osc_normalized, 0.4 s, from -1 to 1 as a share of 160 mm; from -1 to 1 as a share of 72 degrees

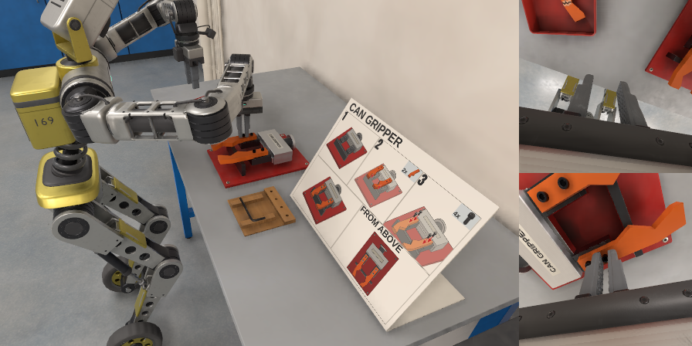R 449 -146 78, 0 0 -100, -97 23 0, 9. L 346 30 187, 0 0 -100, 16 -99 0, 34. Base. Camera 142 -1073 657, 29 75 -60, 93 -36 0

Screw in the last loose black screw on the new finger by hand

[-0.003, 0.002, -0.001, -0.002, -0.001, 0.255, 0.57, 0.000, 0.000, 0.000, 0.000, 0.000, 0.000, 0.39, 0.000, 0.000, 0.000]
